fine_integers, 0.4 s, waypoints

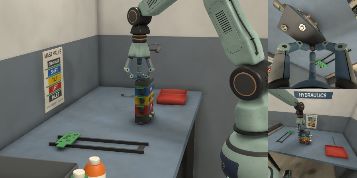R 279 -358 186, 0 0 -100, 21 98 0, 18, tips 0 -17 132, 15 9 132, -15 9 132. Base. Camera 583 1232 505, -17 -96 -22, -98 17 0
27877,-35792,18571,3307,31210,5,1833,0,-1711,13224,1484,870,13223,-1474,884,13248,0,0,0

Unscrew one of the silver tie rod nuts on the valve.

27883,-35788,18551,17016,26370,-27,1851,0,-1728,13230,1441,896,13241,-1431,870,13251,-8,6,0
